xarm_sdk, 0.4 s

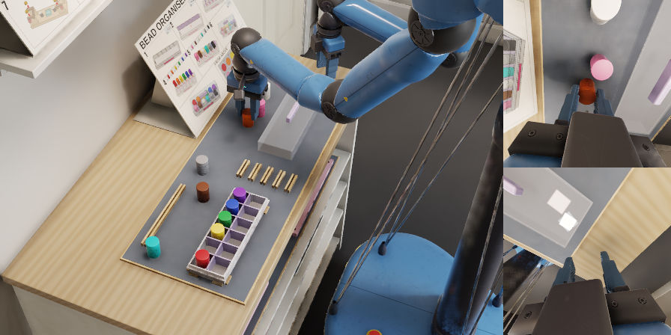R 404 -215 81, 0 0 -100, 70 -71 0, 46. L 544 -1 52, 0 0 -100, -100 0 0, 29. Base. Camera -40 1305 1344, 28 -63 -72, -92 -40 -1
right.set_servo_cartesian([403.6, -215.5, 81.1, -180.0, 0.2, 44.8])
right.set_gripper_position(416)
left.set_servo_cartesian([543.7, -0.9, 52.4, 179.8, -0.2, -90.1])
left.set_gripper_position(263)
base.move(0.0, 0.0, 0.0)

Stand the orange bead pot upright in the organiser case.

right.set_servo_cartesian([403.6, -215.4, 81.1, -180.0, 0.2, 44.8])
left.set_servo_cartesian([543.1, 1.1, 75.9, 179.8, -0.2, -90.1])
left.set_gripper_position(0)
